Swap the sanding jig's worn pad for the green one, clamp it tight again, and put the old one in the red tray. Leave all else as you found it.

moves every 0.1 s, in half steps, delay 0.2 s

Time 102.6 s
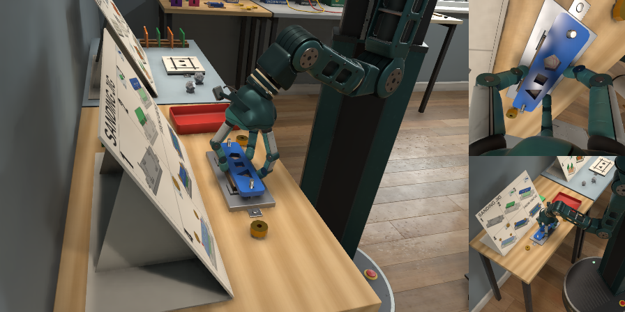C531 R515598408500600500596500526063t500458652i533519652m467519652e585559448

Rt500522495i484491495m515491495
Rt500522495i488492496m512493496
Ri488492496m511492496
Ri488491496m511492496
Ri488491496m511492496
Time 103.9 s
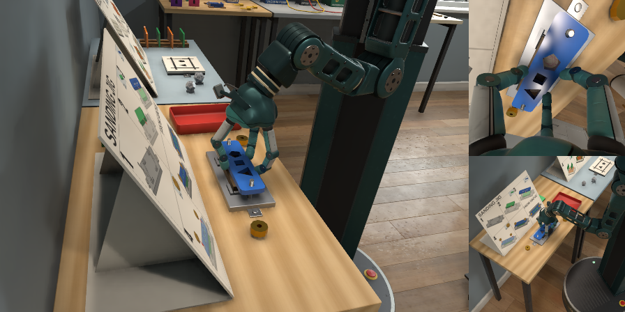C531 R515596408500600500596500526055t500457653i528516651m472516651e585559448

R509454482i490488495m509488496
R520464465i491487495m509488496
R535480439498500501500i491487495m508488496
R547492419i491487495m508488496
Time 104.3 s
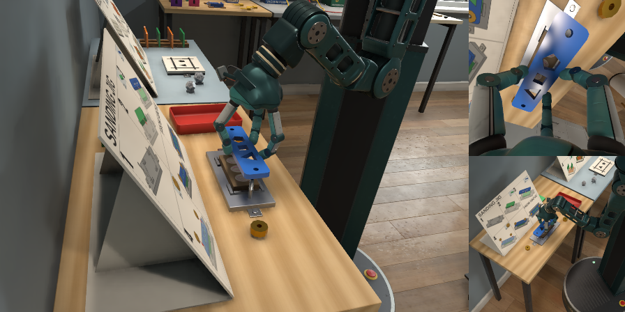C531 R516586406500600500596500526055t500457653i528516651m472516651e582558445

R555498407497500503500i492487496m508488496
R556498402i492487496m508488496
R557500403i492487496m507488496
R556500404500502497500i492487496m507487496
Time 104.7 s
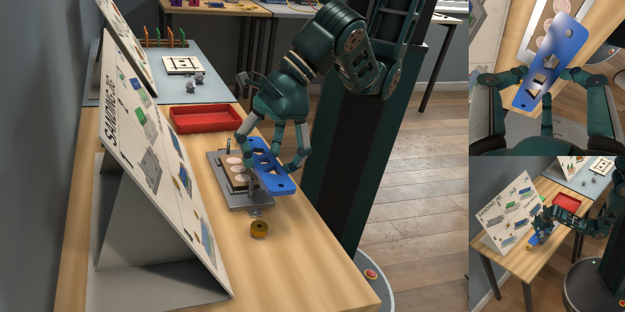C531 R526584389498600498596503526055t500457653i528516651m472516651e581558441

R556504404i493487496m507487496
R554510406502500496500i493487496m506487497
R547534422i493486496m506487497
R534558441i493486496m506487497
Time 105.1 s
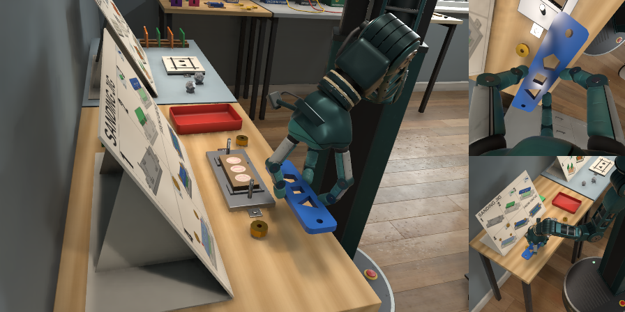C531 R538585369499600499597502525055t500457653i528516651m472516651e580556430

R518574469i494486496m506487496
R507574489499500498500t500517496i495490497m505490497
R501558502t500506499i498496499m502497499
R500538503t500499500i501500500m499500500
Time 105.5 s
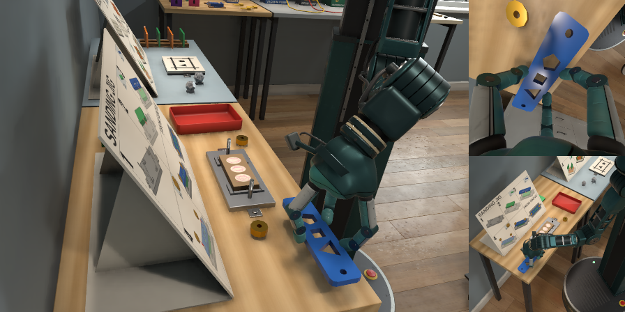C531 R544597358500600500597500526055t500457653i528516651m472516651e581554423

R498518501t500499500m499501500
Rt500499500i502501500m498501500
Rt500498500i502501500m498501500
Rt500494500i507504500m493504500
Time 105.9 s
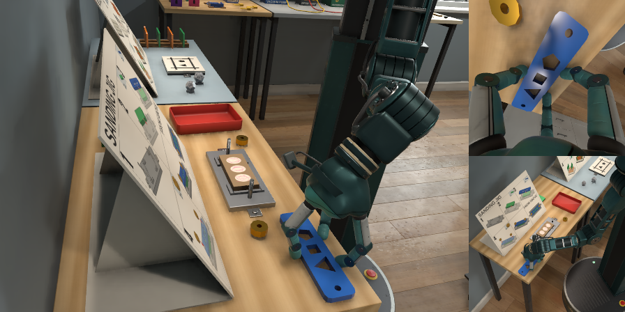C531 R544604358500600500597500526058t500455653i529517651m471517651e582554425

R498504501502500499500t500490500i514508501m486508501
Rt500489500i516509501m487508501
Rt500491500i515509501m492505501
R501500502t500496500i514508501m496502500
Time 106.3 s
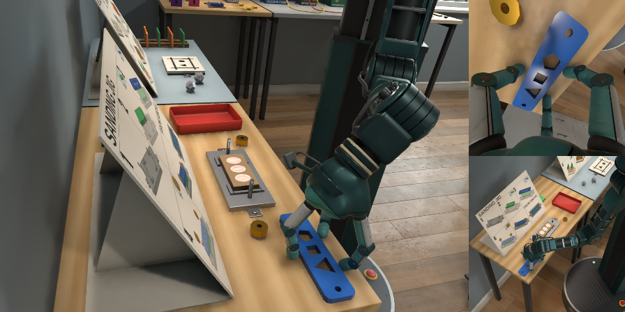C531 R544604358500600500597500526075t500449652i536521651m461522652e582554425

R501484502t500495500i517510500m493504500
R498460504i516509499m490506500
R492430512t500498500i504502500m494504500
R485416528t500502500i495497500m498501500
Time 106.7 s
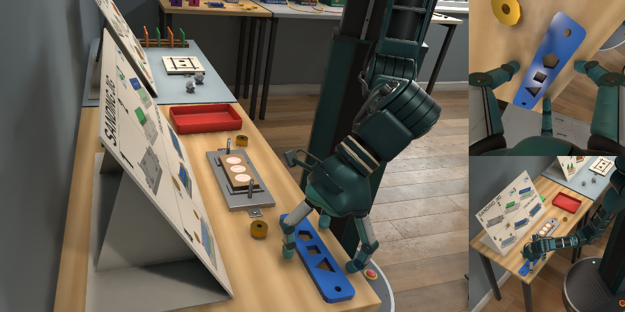C531 R544601358500600500597500526100t500441652i554531652m453527652e582554425

R471430556498500501500t500502500
R456454581
R449478595500500503500
R447492599i499499501
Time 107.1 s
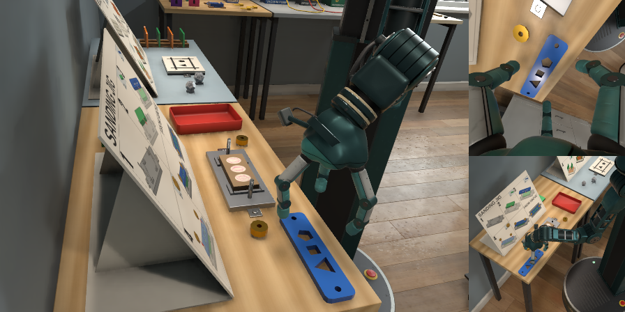C531 R540587366500600499597501526102t500442652i552530652m449529652e580555426

R447500599
R447500599
R447500599502500499500
R447504596
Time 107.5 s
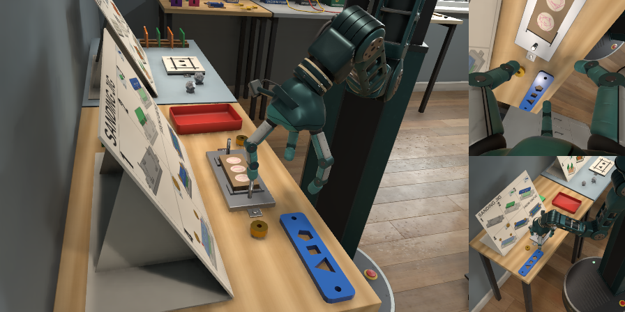C531 R529585387499600499597501526101t500441652i551529653m449529652e581557438

R452524584504500499500
R464546566
R481558537
R495560512t500502500i498499500m503498500
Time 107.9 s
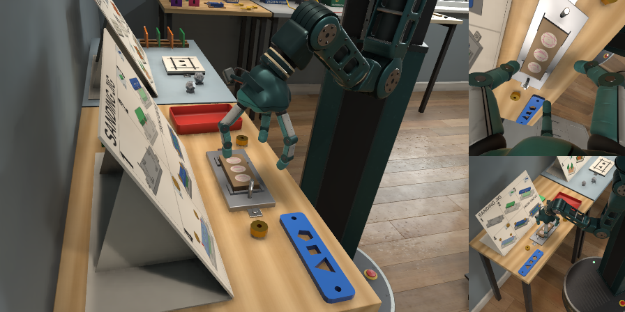C531 R518588405500600500597500526101t500441652i551529653m449529652e583558445

R500546500t500508500i493496500m507496500
R500532500t500511500i490494500m511494500
R500514500t500509500i490494500m511494500
R501506502t500496500i490494500m510494500
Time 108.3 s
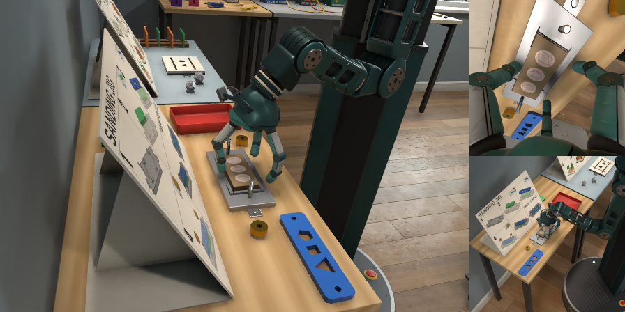C531 R517599408500600501597500526091t500446652i547527653m453527652e586559448

Rt500501500i499499500m501499500
Rt500508499i494497498m505497499
Rt500519498i485492496m514492496
Rt500522496i480489494m520489494
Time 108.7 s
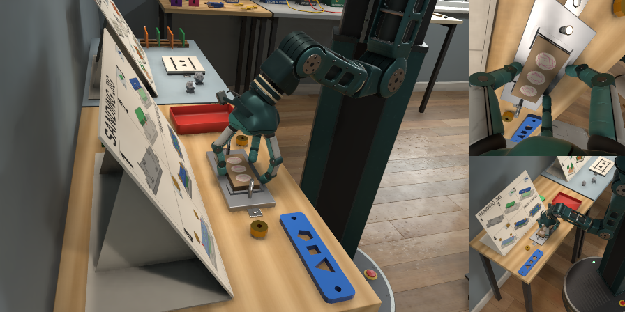C531 R517600409500600501597500526078t500447653i538522653m462522652e587559449

hold
Rt500523496i490494497m518489494
hold
Rm509495497
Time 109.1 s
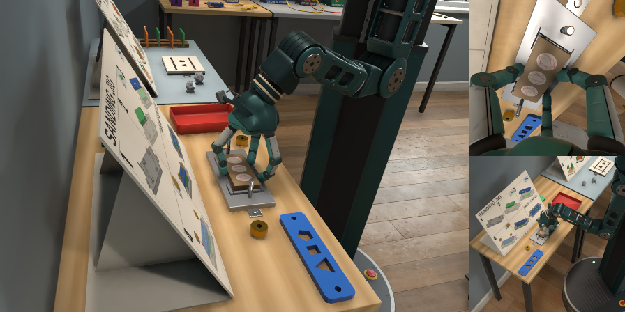C531 R516600408499600500597500526056t500451652i523514648m472516650e587559449

hold
R504504502
R504506502
R504506502
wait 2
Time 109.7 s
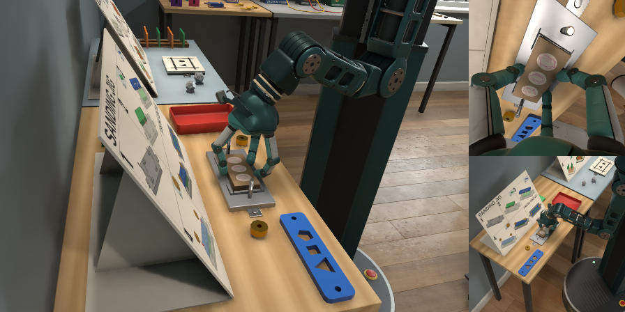C531 R516600408499600500597501526053t500451652i523513649m476514649e587559449

R504506502
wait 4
R506488501
R504466502
R503446503
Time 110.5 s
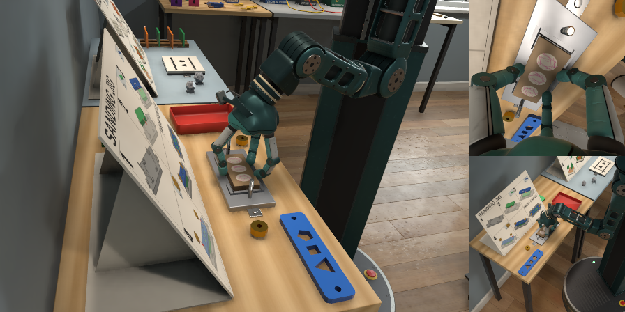C531 R516600408499600500597500526052t500451652i523513649m476514649e587559449

R499436506498504501500
R494442515497512505500
R488454526495520507500
R485468536493528511500
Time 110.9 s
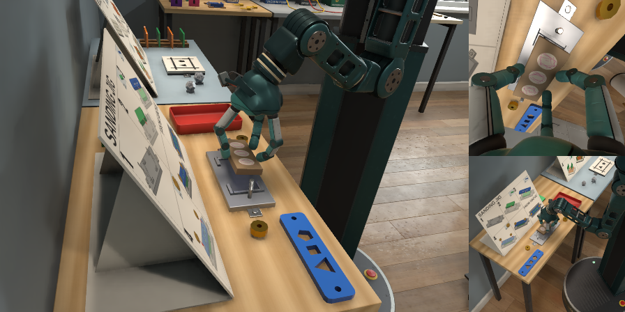C531 R516589409499600500597501524051t500451652i522513649m477513649e585559447

R483480542493532514500
R485488544493534514500
R485490544493534514500
R485492544493534514500
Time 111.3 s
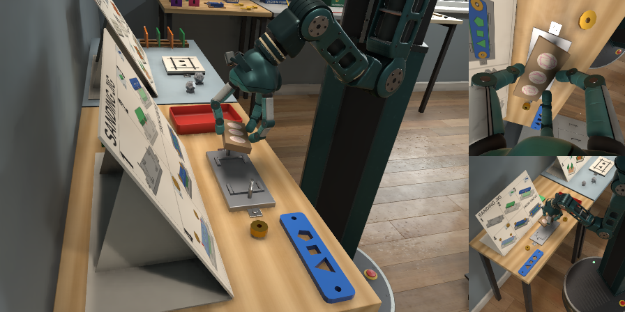C531 R513583417491599496599510503051t500451652i522513649m477513649e586559449

R483492545493534514500
R481492547492534512500
R483494545493534511500
R481496547495536507500
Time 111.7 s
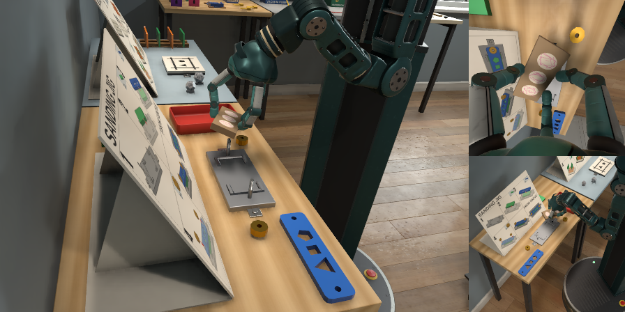C531 R509581426480598494596518478051t500451652i522513649m477513649e590559451

R481496547495536504500
R480498548496536501500
R480500548497536497500
R479502546498536494500
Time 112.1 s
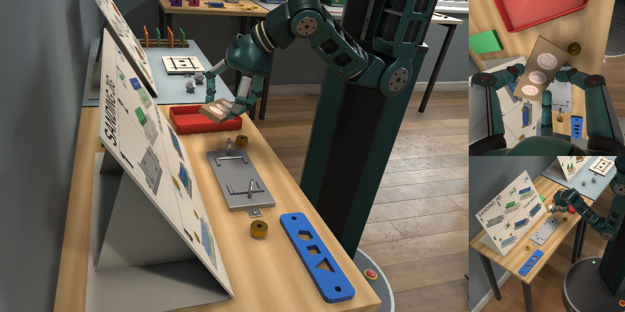C531 R505580436474596495586521453051t500451652i522513649m477513649e591559451

R480502545498536491500
R480504545498534488500
R482506544498534486500
R482506544498534486500
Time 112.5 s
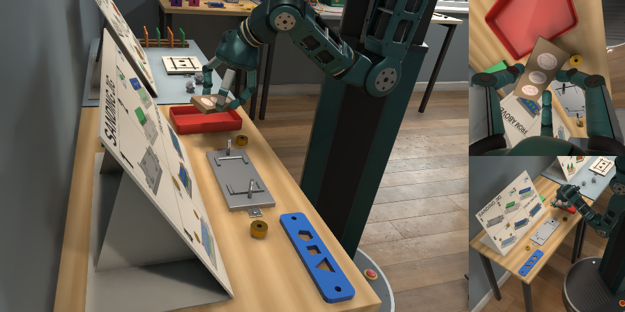C531 R501581446478598499572515432051t500451652i522513649m477513649e584559449

R480506542498534486500
R480506542497532484500
R482506544497532484500
R482510544498532486500
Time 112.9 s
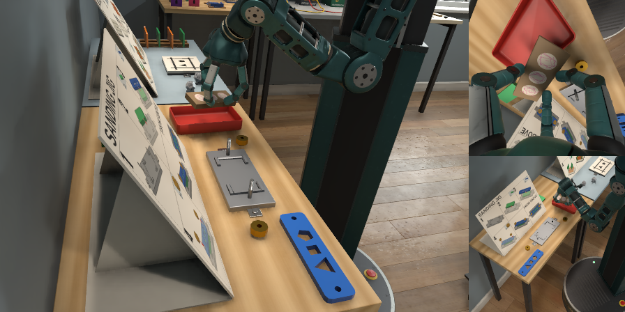C531 R497583455489599501554507416051t500451652i522513649m477513649e573557448

R482518538498530488500
R488526526499522493500
R494530515499512496500
R498520507502504499500
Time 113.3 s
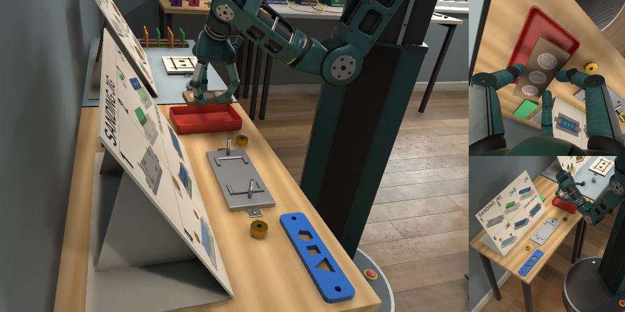C531 R494586464499600500535500406051t500451652i522513649m477513649e562554449

hold
hold
R502498499500500500500
hold
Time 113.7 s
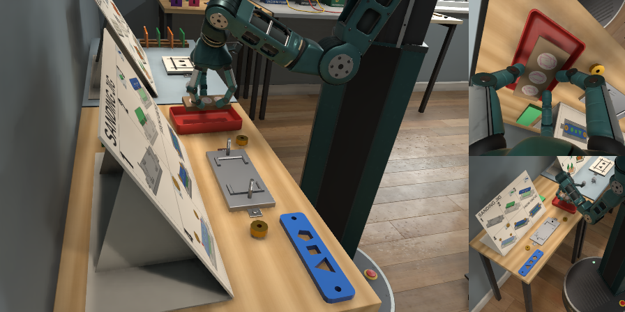C531 R493589465500600501532500405051t500451652i522513649m477513649e561554450

R500502500
R498516501
R498534501500502500500
R500546500
R500548500t500517497i496497498m505497498
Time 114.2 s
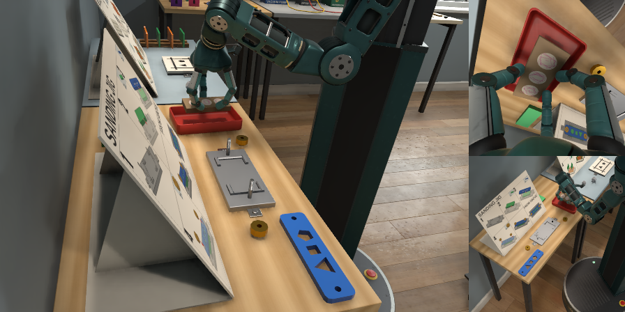C531 R493592465500600500532500405051t500451652i522513649m477513649e561554450

R500540500t500506499i499499499m502499499
R500528500t500499500i501500500m499500500
R500514500t500499500i501501500m499501500
R501508502t500499500i502501501m498501501
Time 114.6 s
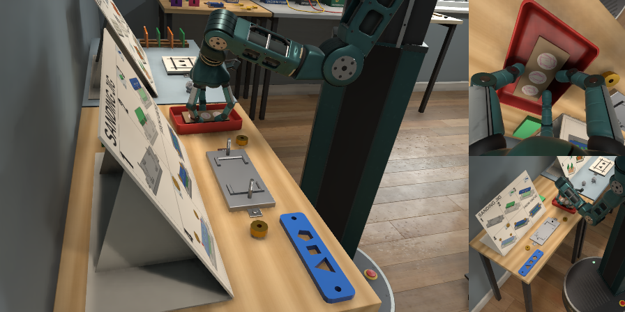C531 R493601465501600500531500405052t500450652i522513649m477513649e563554450

R500506503t500499500i503502501m497502501
Rt500496500i508505502m492505502
R498498501t500495500i517510502m483510502
R500496503t500497500i517510502m483510502
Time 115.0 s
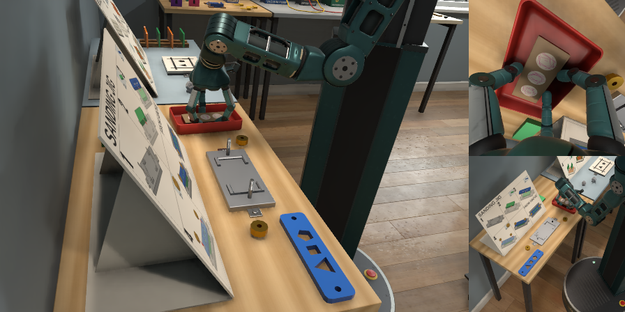C531 R493602465500600500531500405057t500447652i525514649m475514649e563554450

R500494503t500501500i511506502m489506502
R500494503t500502500i506503501
R500490500t500505500i502501501
R500486500t500505500
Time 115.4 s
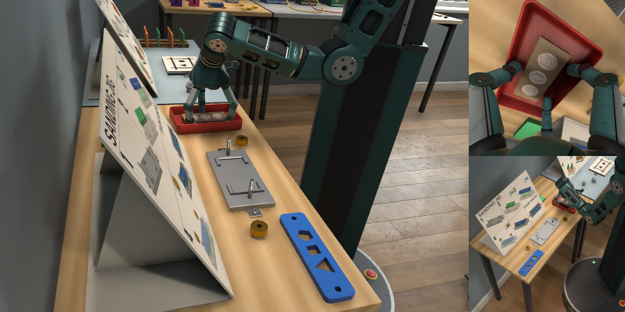C531 R493601466500600500531500405084t500445652i541524652m458524652e563554450

Rt500505500
R500496500t500504499i494497499m506497499
Rt500510499i486492498m514492498
Rt500501500i501500500m499500500
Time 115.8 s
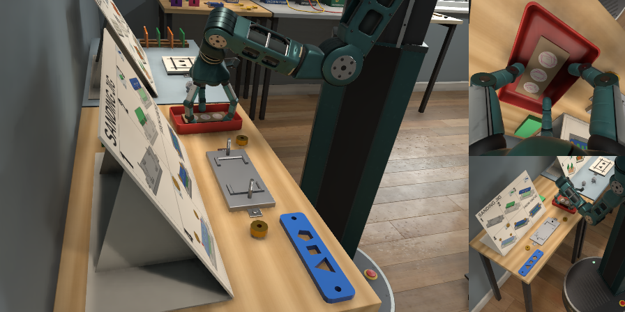C531 R493599466500600501531500405081t500450652i542524653m458524652e563554450

R500496500
R500480500
R499462498500498500500t500499500i503502500m497502500
R488442495501492504500t500495500i505503500m495503500
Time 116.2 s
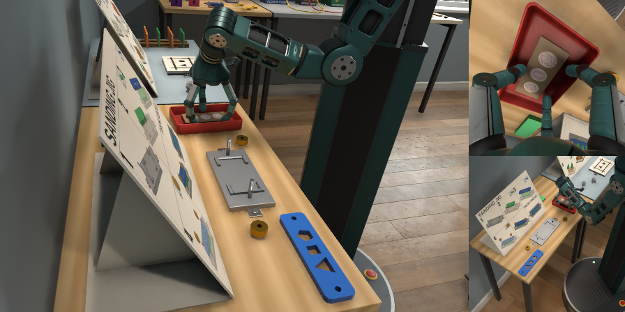C531 R493599466500600501531500405076t500453652i540523652m460523652e563554450

R474430490502484509500t500494500i505503500m495503500
R461442488504476515500t500495500
R456464485506472516500
R452480483505470519500
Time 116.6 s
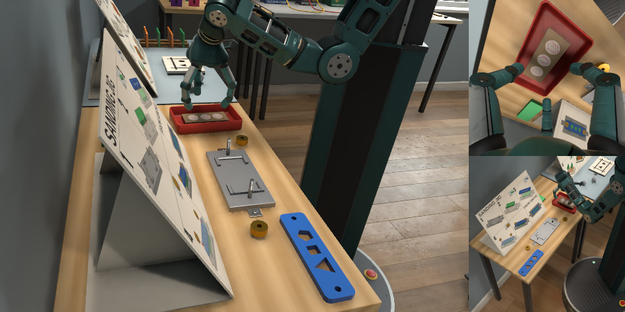C531 R489586465496600501538503408087t500448652i545526652m455526652e560553450

R451486481505470519500
R449492482506468516500
R446494482504468515500
R443496482503466510500
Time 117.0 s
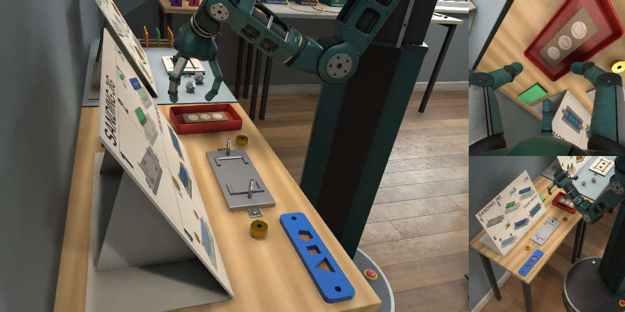C531 R478582461483598503556513418089t500447652i546526652m454526652e559553449

R443498482504466505500
R443500482503466497500
R443504482504466492500
R443506482503468487500
